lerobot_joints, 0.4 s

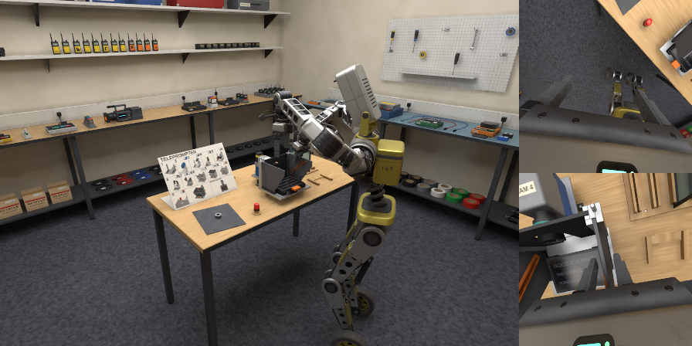R joints 117 51 -120 122 -101 76 98, 433 -233 195, 31 -16 -94, -46 -89 0, 29. L joints 154 57 -120 101 -54 109 -139, 350 300 437, 0 0 -100, 0 -100 0, 110. Torso joints 433. Base. Camera -51 1502 874, 36 -85 -39, -92 -38 -1
{"right_j1.pos": 116.9, "right_j2.pos": 51.1, "right_j3.pos": -120.5, "right_j4.pos": 121.7, "right_j5.pos": -101.1, "right_j6.pos": 75.8, "right_j7.pos": 97.7, "right_grip.pos": 26, "left_j1.pos": 153.9, "left_j2.pos": 57.3, "left_j3.pos": -120.4, "left_j4.pos": 100.9, "left_j5.pos": -53.8, "left_j6.pos": 109.2, "left_j7.pos": -139.2, "left_grip.pos": 100, "t1.pos": 432.6, "forward.pos": 0.0, "left.pos": 0.0, "turn_left.pos": 0.0}

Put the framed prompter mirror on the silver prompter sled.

{"right_j1.pos": 118.0, "right_j2.pos": 51.3, "right_j3.pos": -119.6, "right_j4.pos": 121.7, "right_j5.pos": -99.5, "right_j6.pos": 76.9, "right_j7.pos": 96.9, "right_grip.pos": 26, "left_j1.pos": 154.0, "left_j2.pos": 57.3, "left_j3.pos": -120.4, "left_j4.pos": 100.9, "left_j5.pos": -53.8, "left_j6.pos": 109.3, "left_j7.pos": -139.2, "left_grip.pos": 100, "t1.pos": 432.7, "forward.pos": 0.0, "left.pos": -0.1, "turn_left.pos": 0.0}
